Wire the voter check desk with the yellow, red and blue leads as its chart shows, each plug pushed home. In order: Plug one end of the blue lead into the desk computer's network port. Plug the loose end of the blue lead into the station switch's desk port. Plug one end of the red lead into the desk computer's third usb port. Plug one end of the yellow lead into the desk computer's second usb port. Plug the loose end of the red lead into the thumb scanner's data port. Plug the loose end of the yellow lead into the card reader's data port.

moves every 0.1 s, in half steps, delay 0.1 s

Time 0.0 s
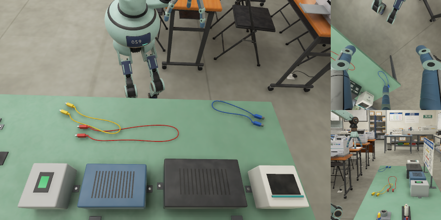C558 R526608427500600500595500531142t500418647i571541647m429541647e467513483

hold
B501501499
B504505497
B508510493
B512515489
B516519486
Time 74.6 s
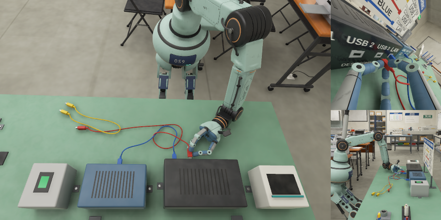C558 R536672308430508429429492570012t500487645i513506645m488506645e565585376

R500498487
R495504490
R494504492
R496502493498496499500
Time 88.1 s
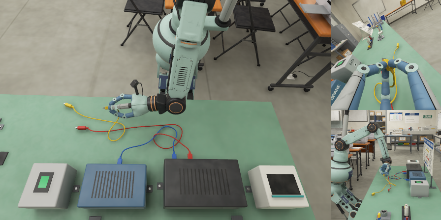C558 R460657344403522498517580558006t500494645i513507646m488506646e523562379

R604498488526474516500
R604500488526474516500
R607500487528474517500
R605500484528474519500
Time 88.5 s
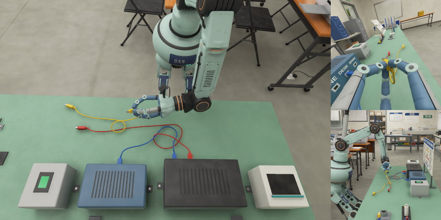C558 R483656341403512481494567574006t500494645i513507646m488506646e538565377

R605502484526472518500
R603504484526472516500
R603504484528472517500
R604506482528472519500
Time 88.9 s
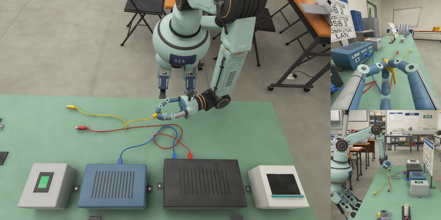C558 R507656337407505463470548582006t500494645i513507646m488506646e553568378

R603508479528472519500
R601512477528472517500
R601516472528470517500
R598520467530468520500
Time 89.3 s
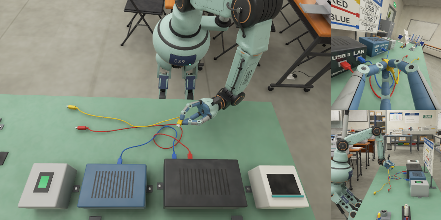C558 R530658332417502445447525581006t500494645i513507646m488506646e566572381

R588530458531468520500t500501500
R575538452532468518500
R550540453525474514500
R524536461516482509500
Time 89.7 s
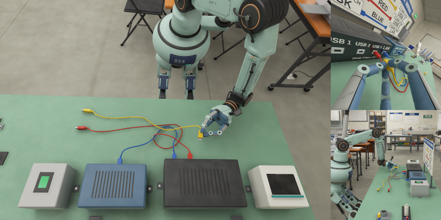C558 R549665323431506428428498569006t500494645i513507646m488506646e574577383

R507524477509490505500
R501508490504494501500
R499502498
hold
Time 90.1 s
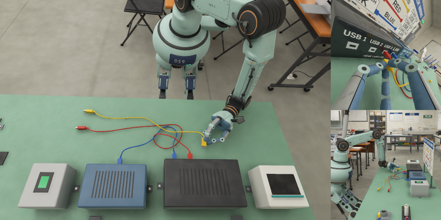C558 R551669318436507424423492564006t500494646i513507646m488506646e574581381

hold
Rm505499498
hold
hold
R500506481501490498500m504499498
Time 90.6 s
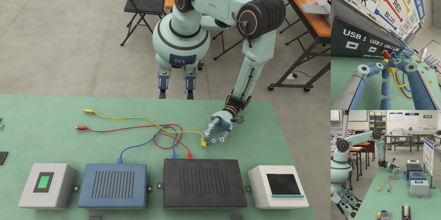C558 R551669318436508424423492564006t500494645i513507646m488506646e574581381

R501510463499480496500
R499512462499480496500
R501508469501484496500
R500506479501488498500
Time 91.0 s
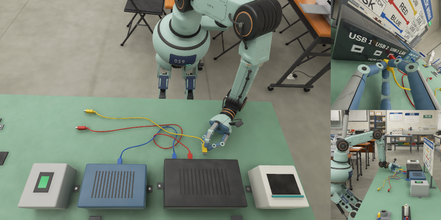C558 R551671312444509417417494555006t500494645i513507646m488506646e571582379

R501502490
R499502498500496500500
R500500500t500501499
hold
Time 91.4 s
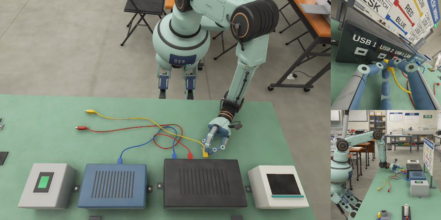C558 R551672309449509414414494550006t500494645i513507646m488506646e569582378

hold
hold
hold
hold
R504498493496502499500
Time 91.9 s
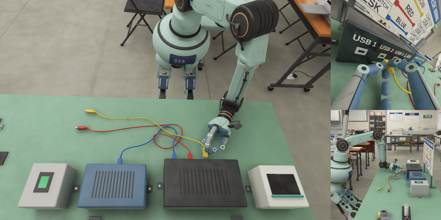C558 R551672309450509414414494550006t500495645i513507646m488506646e569582378

R506498487492504498500
R502502486t500501500
R495504488
R494504492
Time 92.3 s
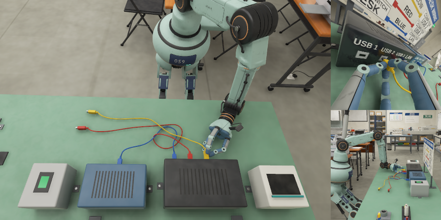C558 R552672307448507415414497552006t500495645i513507646m488506646e569584378

R497502495i495499498
R500500494500492500500
R499500496498484499500
R499498498499474498500i497498499
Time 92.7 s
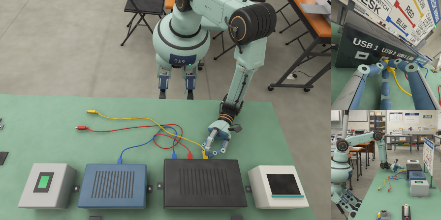C558 R551672305452507413413497548006t500495645i512507646m488506646e568584377

R498498499501468498500
R498498501501472498500
R498500501501480498500
hold
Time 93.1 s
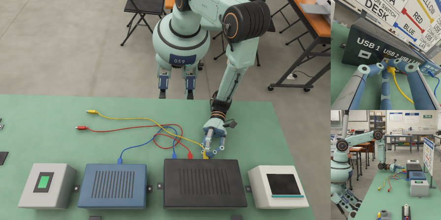C558 R552672306470507405405499530005t500495645i513506646m488506646e562582376

Ri496499498
R501500498
hold
hold
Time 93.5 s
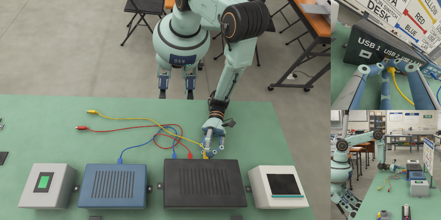C558 R552672305472508404404499528005t500495645i513506646m488506646e560581375

R500502500502500499500t500503499i493498497m507497497
R501502498506500500500t500510494i484492491m516492491
R499502496t500518488i474487481m526486481
R499502491t500520486i471485477m529485477
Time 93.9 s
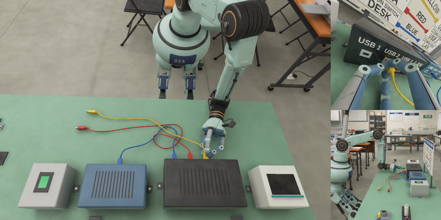C558 R552672305472510404404498528002t500498644i512505645m489505645e560580375

R496502484
R496500478t500518487m529486477
R496500480i473489480m528487478
R499500489t500509494i479492487m522490485
